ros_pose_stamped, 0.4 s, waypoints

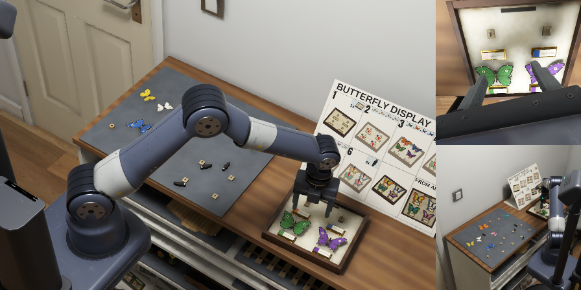R 439 -424 84, 1 1 -100, 29 -96 0, 77. Base. Camera -619 -777 1443, 59 37 -72, 55 -83 3
pose: {position: {x: 0.4390, y: -0.4241, z: 0.0842}, orientation: {x: -0.989, y: -0.148, z: -0.005, w: 0.002}}
gripper: {position: 0.0767}
base: {forward: 0.0000, left: 0.0000, turn_left: 0.000}

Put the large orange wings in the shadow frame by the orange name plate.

pose: {position: {x: 0.4853, y: -0.3336, z: 0.0870}, orientation: {x: -0.923, y: -0.384, z: -0.003, w: 0.002}}
